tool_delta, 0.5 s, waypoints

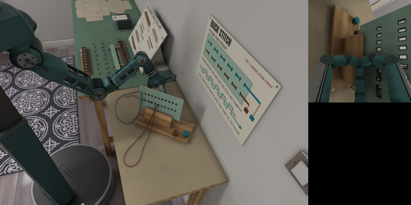R 71 779 697, 24 58 -78, -67 -48 -56, 2, tips 0 -8 137, 7 4 138, -10 6 137. Base. Camera 889, 3 74 67, 100 -4 0

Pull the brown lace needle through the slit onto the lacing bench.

R489488498506494502499t500509493i488493490m513492490 B500500500
